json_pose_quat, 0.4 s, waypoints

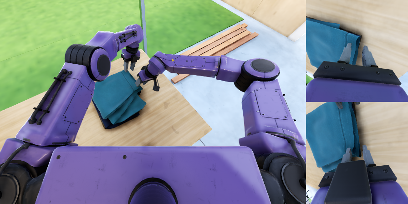R 502 72 72, 12 48 -87, 55 -76 -34, 35. L 613 151 68, -20 28 -94, 55 -76 -34, 35. Base. Head 0 64. Camera 112 0 623, 44 0 -90, 0 -100 0
{"right": {"position": [0.502, 0.072, 0.072], "rotation": [0.221, -0.931, -0.263, -0.127], "gripper": 0.035}, "left": {"position": [0.613, 0.151, 0.068], "rotation": [0.166, -0.937, -0.302, 0.052], "gripper": 0.035}, "base": [0.000, 0.000, 0.000], "head": [-0.001, 1.120]}

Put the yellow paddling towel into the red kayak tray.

{"right": {"position": [0.496, 0.072, 0.099], "rotation": [0.220, -0.931, -0.263, -0.124], "gripper": 0.038}, "left": {"position": [0.607, 0.151, 0.096], "rotation": [0.166, -0.938, -0.301, 0.055], "gripper": 0.039}, "head": [0.000, 1.118]}
